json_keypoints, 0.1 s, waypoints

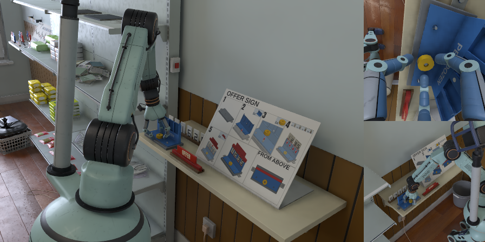R 370 346 895, 19 -7 -98, 93 -29 20, 44, tips 0 -30 146, 26 15 146, -26 15 146. Base. Camera -404 -780 1527, 57 72 -38, 79 -61 3
{"arm": {"points": [346.6, 353.7, 1012.2, 340.0, 354.9, 888.2, 399.6, 336.3, 901.2], "thumb": [0.0, -29.9, 146.1], "index": [25.9, 14.8, 146.3], "middle": [-26.1, 14.7, 146.1]}, "base": [0.0, 0.0, 0.000]}

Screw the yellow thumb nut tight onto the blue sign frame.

{"arm": {"points": [346.6, 349.5, 1012.3, 339.5, 349.8, 888.2, 402.0, 340.0, 901.4], "thumb": [0.0, -29.6, 145.7], "index": [26.6, 15.1, 146.7], "middle": [-26.7, 14.6, 145.7]}, "base": [0.3, -0.2, 0.000]}
